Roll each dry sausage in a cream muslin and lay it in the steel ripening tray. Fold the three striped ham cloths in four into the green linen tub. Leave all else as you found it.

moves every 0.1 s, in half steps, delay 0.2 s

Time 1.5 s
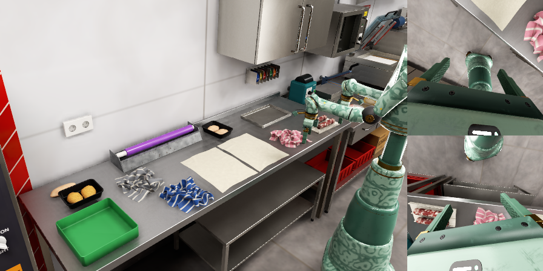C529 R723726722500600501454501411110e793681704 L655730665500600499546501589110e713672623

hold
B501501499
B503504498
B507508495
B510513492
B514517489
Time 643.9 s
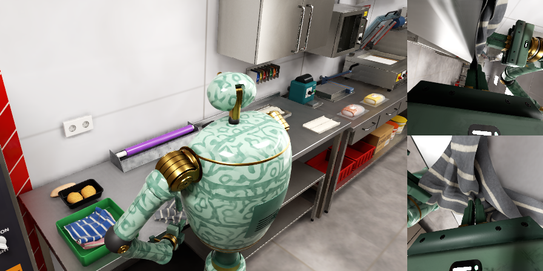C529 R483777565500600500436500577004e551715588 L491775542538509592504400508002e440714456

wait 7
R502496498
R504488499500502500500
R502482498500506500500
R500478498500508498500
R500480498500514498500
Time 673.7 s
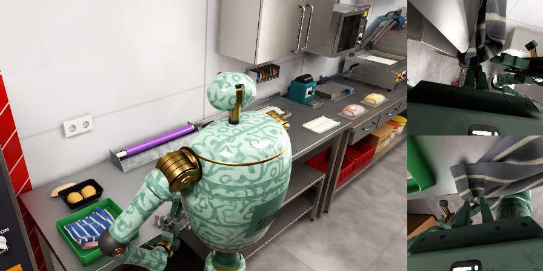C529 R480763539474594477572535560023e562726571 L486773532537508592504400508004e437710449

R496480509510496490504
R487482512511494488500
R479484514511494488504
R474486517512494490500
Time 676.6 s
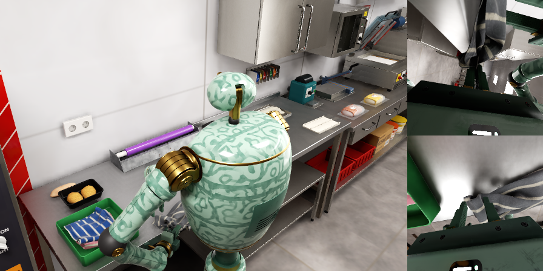C529 R459767546500600500574500567038e528711566 L486773532537508592504400508004e438710449

R500524498
R500522498
R500514500
hold
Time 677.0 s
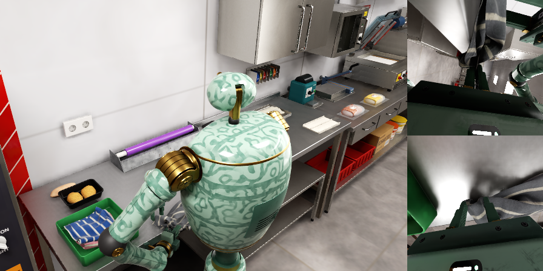C529 R459773547500600500574500567038e528711567 L486773532537509592504400508004e437710449

hold
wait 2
R500500500
R500502500
R500504500
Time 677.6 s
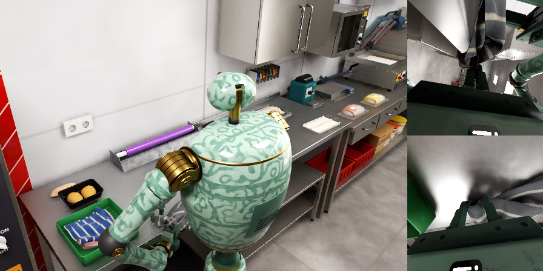C529 R459775547500600500574500567038e528711566 L486773532537508592504400508004e438710449

R500506500
R500506500
R502504500
R502504500
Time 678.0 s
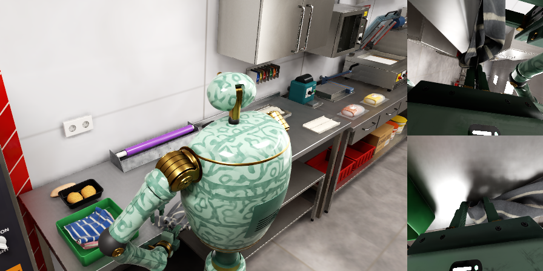C529 R459776547500600500574500567038e528711566 L486773532537508592504400508004e438710449

R500506500
R500506500
R500504500e499496506
R502504500500500500493
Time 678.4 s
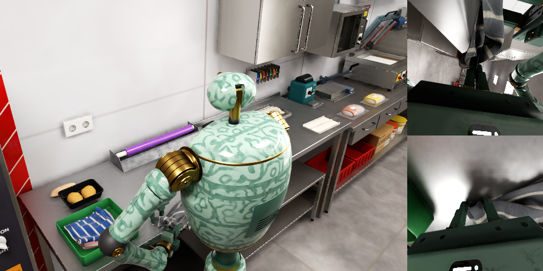C529 R459777547500600500574500567038e528711566 L486773532537508592504400508004e438710449

R502504500
R504504501500502500495
hold
R506506501500500500495
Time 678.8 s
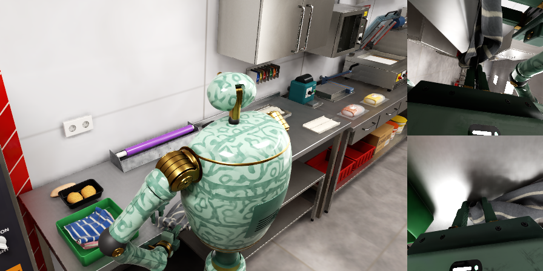C529 R459777547500600500574500567026e527710566 L486773532537508592504400508004e437710449

R506506501
R506504501500500500494
R506504501
R506506501500500500495
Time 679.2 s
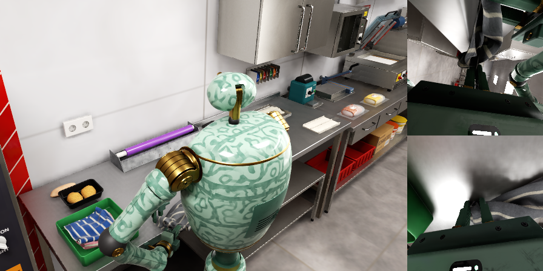C529 R459777547500600500574500567015e528711567 L486773532537508592504400508004e437710449

R506506501
R506504501500500500494
R508504502
R507506504500500498495
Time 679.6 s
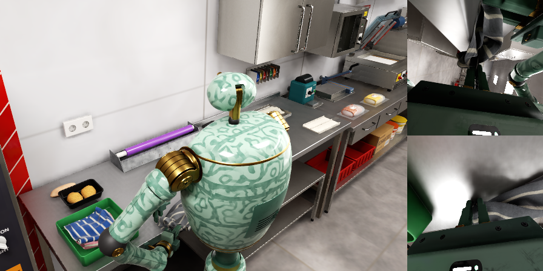C529 R460777547499600500574500567013e528711567 L486773532537508592504400508004e437710449

R505506503500500498495
R506504501500500498495
hold
hold
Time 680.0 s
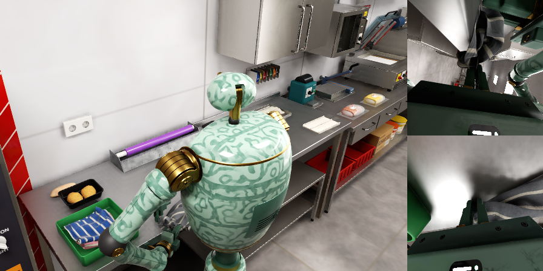C529 R461777547500600500574500567010e529711568 L486773532537508592504400508004e437710449

R502506502
hold
hold
R502504500
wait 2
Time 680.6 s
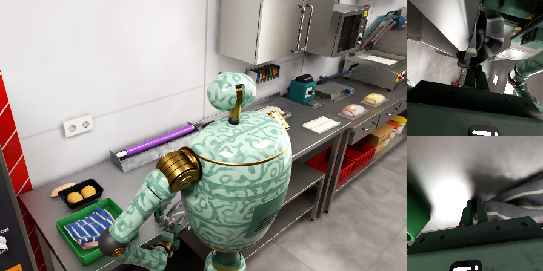C529 R461777547500600500574500568010e529711568 L486773532537508592504400508004e437710449

R504488503 L500488500499500504500
R505474503500502500500 L502478500499500506500
R505462503 L502474502500502508500
R504458503502502502500 L502474502502502511500
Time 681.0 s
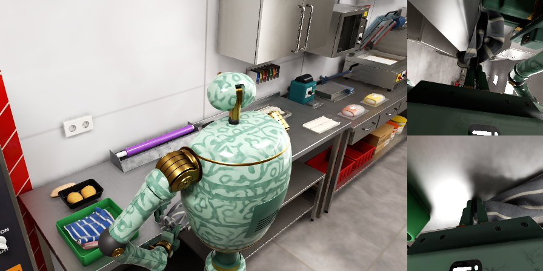C529 R461776547500600500574500567009e529712568 L486773532537509592504400508004e437710448

R503456507502504502500 L501474504501504515500
R506456511502504500500 L499476506503506517500
R505452515502504500500 L496474511502510519500
R505450517502504500500 L495476513502510519500
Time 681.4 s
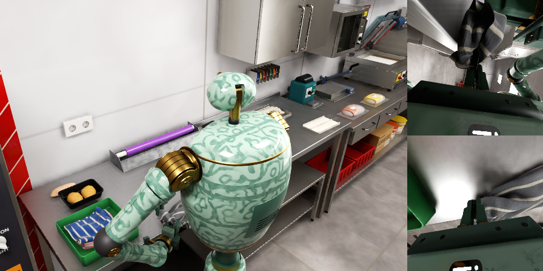C529 R462768548499600501575500566007e531712571 L486767532538512592512401508004e435706445

R506448520502506502500 L494476517504510519500
R508448522502506502500 L492476519504508521500
R507450524502506500500 L492474519504510521500
R507452524502504500500 L492474519504510521500
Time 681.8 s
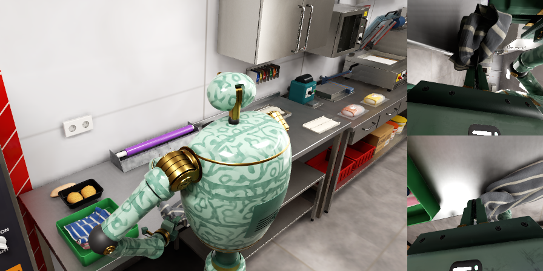C529 R463758552498600502577500564007e532711575 L485763535542515589526404504004e432703445

R507452524504506503500 L490474520504510521500
R508454522504506503500 L490474520503512523500
R508456522502508502500 L490474518506514522500
R508456520502510502500 L490474518508516522500
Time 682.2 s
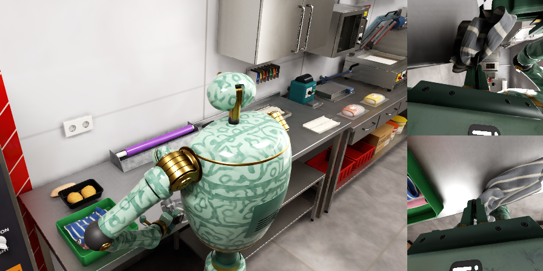C529 R464748557496600504580501561008e532708580 L483757539545520587541409499004e429699445

R510456522504510503500 L490474518508518522500
R510458522504510503500e497462544 L490474520506520522500
R510458522502510502500 L488474520506520522500
R510458522502510502500 L487474522507520524500
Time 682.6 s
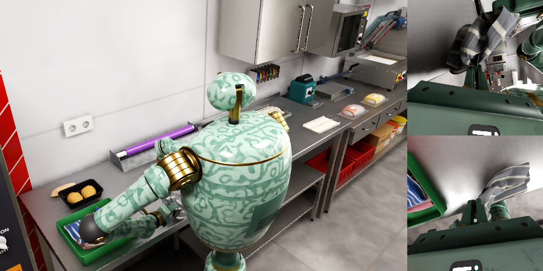C529 R466738561494600506583502555008e532704586 L481752543551524583555417490004e424694448

R510460522504510503500 L488476520507518524500
R510460522504512503500e500458539 L487474522507518524500
R510460522501512504500e502452541 L487472522505520524500
R510462522501510504500e504454538 L487472522507520524500
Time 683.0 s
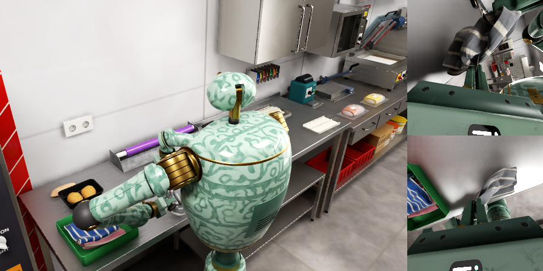C529 R468730566492599509587503549008e532697595 L478747548558529576566428478004e418687455

R510462522503510505500e504462529 L485472521507520524500
R510464520504510503500 L488474520508520522500
R506476511 L491482512503514515500
R501492504500502500500
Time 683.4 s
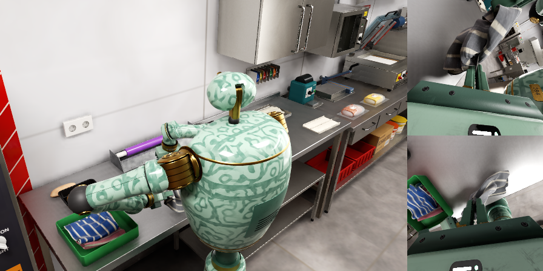C529 R470722570489599511590505542008e533688602 L475741552562535570573441465004e413677463

L500498500500500502500
hold
hold
hold
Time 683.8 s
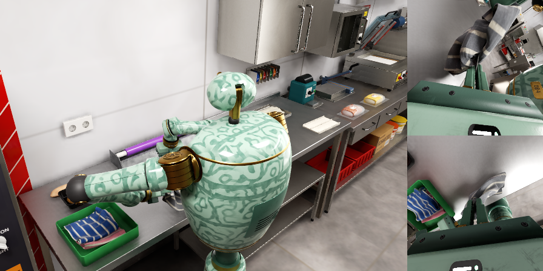C529 R470719572489599512592505540008e533685604 L474739554564539566574447460004e412672467

hold
R505484507502506502500 L494488507504506511500
R509470516503514507500 L489476514506514522500
R510464520502518509500 L486468519506516528500
R510466520502518509500 L485468521506516530500
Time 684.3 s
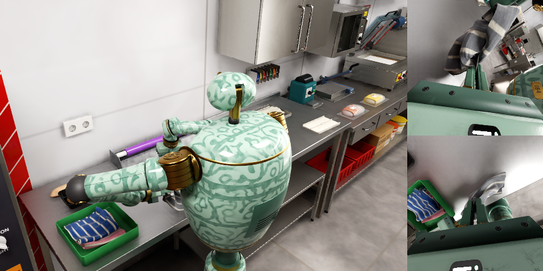C529 R470719572489599512592505540008e533684605 L474739554564539567575447460004e411671467

R508466520502520509500 L483466521506514530500
R508466518502520509500 L481464521506514530500
R508468518502520509500 L481464521506514530500
R510468519502520509500 L483462521506514530500
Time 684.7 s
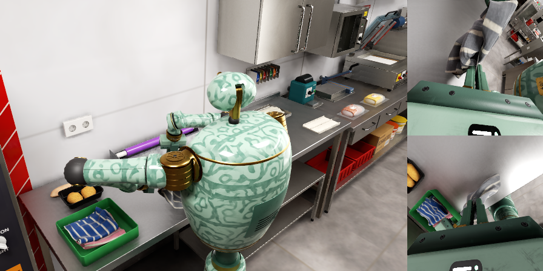C529 R472712576485597516595510528008e535678610 L470733558562548562578465449004e410658475

R510470520500520510500e513480515 L484462519504514529500
R508470518502520511500e512482513 L484462519504514529500
R507470518502520509500 L484460517506514530500
R507468516502520509500 L486460518506514530500
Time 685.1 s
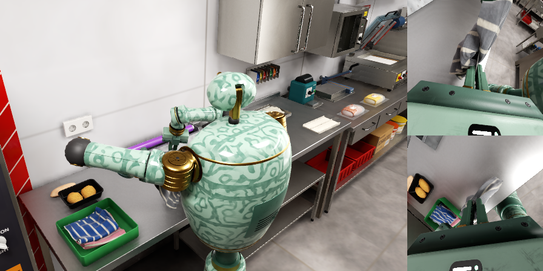C529 R474705581480596520598517513008e538672613 L466724563556560558578486439004e411643482

R507470516502520509500 L487460516506514530500
R507472516502520509500 L489460514506512530500
R505472513502518511500 L489462512502510527500e528442514
R504474509502516511500 L490466510501506527500e525450507
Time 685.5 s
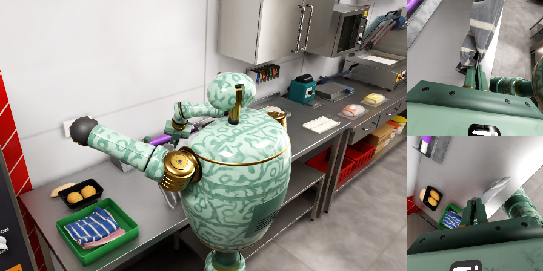C529 R475698584477594525597524499008e540666616 L462716566548568555572505431004e416628487

R502476509502516511500 L490466508499502524500e523456505
R501480506502514511500 L491470506500498520500e524460503
R501482506502512511500 L491474506498496518500e523464505
R501484506502512509500 L492476507499496516500e522468505
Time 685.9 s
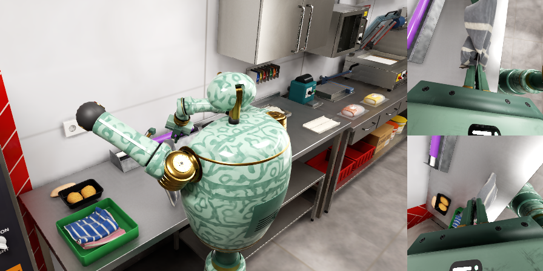C529 R476693587473592529594531487008e542661618 L460708569537575554566520428004e421617489

R501488504501508506500 L495482505500496510500e514478501
L498492502e506490501
Le502498500
hold
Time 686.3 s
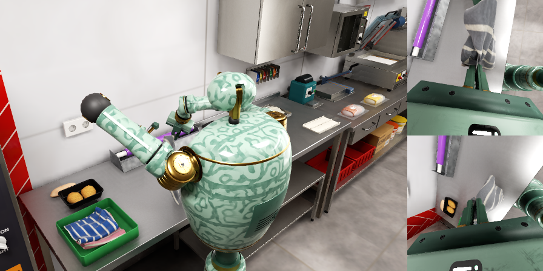C529 R476690588470590533591537480008e543659618 L459704570528579555565526429004e425611490

hold
hold
hold
Le496502497
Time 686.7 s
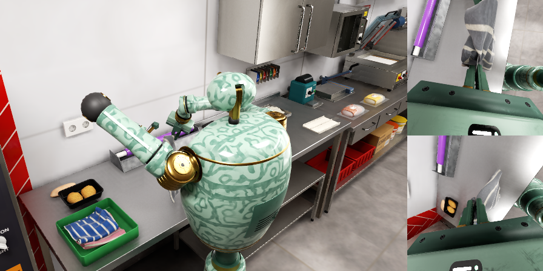C529 R476690588470590532590538480008e543659618 L459703570527579555566526429004e426610490

Le484518488
Le466542477
Le458560469
L500500498e456572466
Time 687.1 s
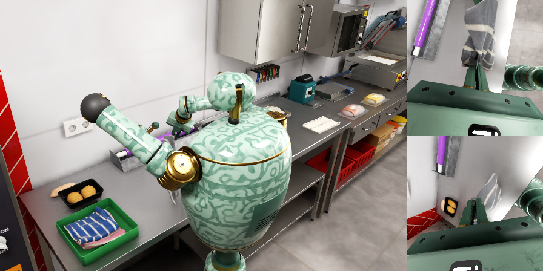C529 R476690588470590532590538480008e543659618 L459703570528579555566526429004e424612489

Le460578467
Le465578470
Le471578473
Le476578477
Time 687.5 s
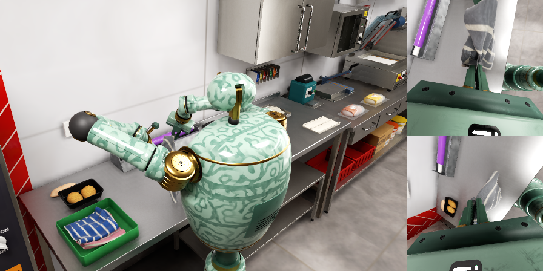C529 R476690588470590532590538480008e543659618 L459703570527579555566526429004e416625482

Le482580480
Le487582485
Re500498500 L502500498e492578488
L502500498500502500500e496574489
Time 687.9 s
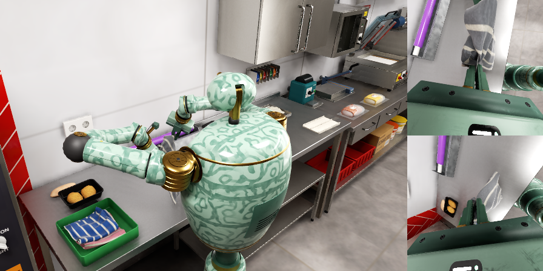C529 R476690588470590532590538480008e543659618 L459703570527579555566526430004e411642478

Le501574494
R502492502501504504500 L498490502499498506500e502550500
R501482506502512511500 L492472507499494516500e504504521
R502472509503520517500 L492454511499492526500
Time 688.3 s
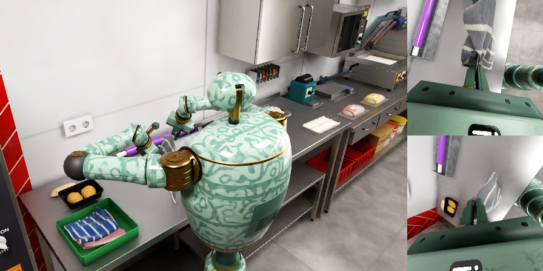C529 R476690588470590532590538480008e543659618 L459703570528579555565526429004e410657476

R502470509502522519500 L492448511498492530500
R502472509503520517500 L492450509496492530500
R500474510503520517500 L493454505496494528500
R500476508501520516500 L493456505498492528500
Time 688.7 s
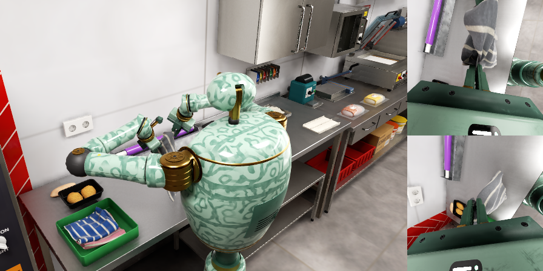C529 R476685590465586538583547470008e544655619 L457696572512583555564535432004e410654481

R501478506501516516500 L495462505499490526500
R503480507499512516500e507498504 L497464504499488524500e515460536
R502480509499510514500e509504504 L499466504499488524500e517458534
R501482506497508514500e509504504 L497468504499488524500
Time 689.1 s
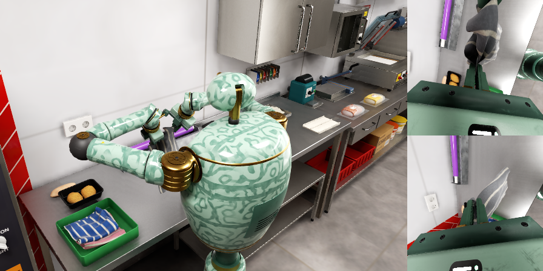C529 R476681591461581543572557460008e545650620 L455687573493584553560546435004e413643488

R501484504499506514500 L497470504499488522500
R501484504499506514500 L497470504501488523500
R501486504497508514500 L500474502501488523500
R501486504498508512500 L500476502500490520500
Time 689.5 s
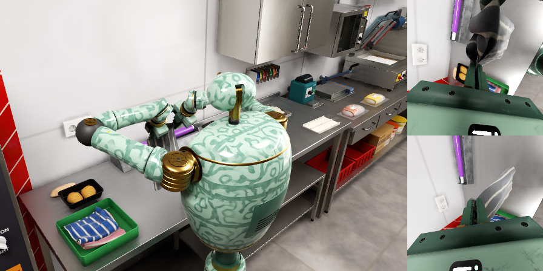C529 R476677593455577545564563456008e547651621 L455680574474582551557556440004e417634495

R501488504498506512500 L500478502500490518500
R499488504499504512500 L500478502500490518500
R499490504498506512500 L502480502500490518500
R502490502498506510500 L502480502500490518500
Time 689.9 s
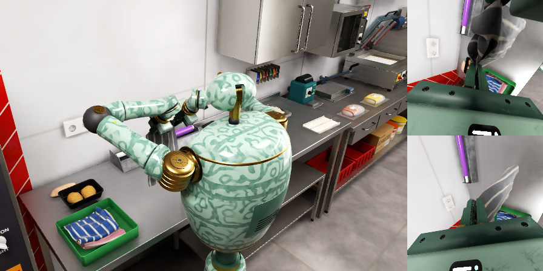C529 R476674594450574546555568452008e549651621 L454676574459577549553564444004e422625500

R502492502498506510500 L500482502501490516500
R502492502500504508500 L500486502499492512500
hold
hold
